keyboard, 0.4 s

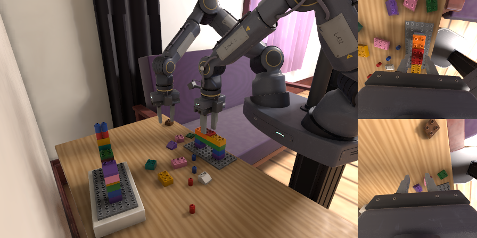R -60 370 802, 0 100 0, 94 0 34, 41. L 104 350 676, 0 100 0, 78 0 62, 41. Base. Camera 455, -1 42 91, 100 1 0

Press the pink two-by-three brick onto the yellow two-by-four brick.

L> a27 r20 s19 q15
